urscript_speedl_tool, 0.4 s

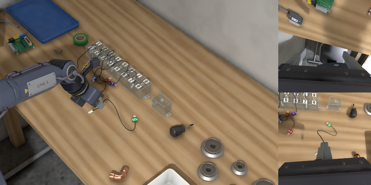R -108 1061 955, 43 87 23, 71 -16 -69, 0. L -554 1040 1237, 0 100 0, 79 0 -61, 110. Camera 1191, 1 72 69, 100 -2 0

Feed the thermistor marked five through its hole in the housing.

speedl(in_tool([0.198, -0.116, 0.057, -0.15, 0.50, 0.19]), a=5) # right
rq_move(252) # right
speedl(in_tool([0.001, 0.000, 0.000, 0.00, 0.00, 0.00]), a=5) # left
rq_move(0) # left
